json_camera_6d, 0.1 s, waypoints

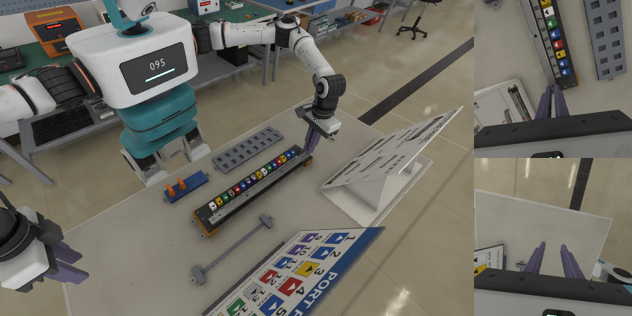R -346 236 457, 2 65 76, -65 -57 50, 40. L 268 -34 790, 1 64 77, -48 -67 57, 8. Base. Camera 679, -1 -65 -76
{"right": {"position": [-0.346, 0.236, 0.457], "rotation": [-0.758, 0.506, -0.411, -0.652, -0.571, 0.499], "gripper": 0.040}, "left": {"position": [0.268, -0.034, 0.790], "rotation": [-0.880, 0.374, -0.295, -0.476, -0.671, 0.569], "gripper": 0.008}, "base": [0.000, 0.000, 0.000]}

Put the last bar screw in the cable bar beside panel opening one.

{"right": {"position": [-0.347, 0.237, 0.457], "rotation": [-0.758, 0.506, -0.411, -0.652, -0.568, 0.503], "gripper": 0.040}, "left": {"position": [0.267, -0.033, 0.790], "rotation": [-0.883, 0.369, -0.290, -0.469, -0.673, 0.573], "gripper": 0.000}, "base": [-0.001, 0.000, 0.000]}
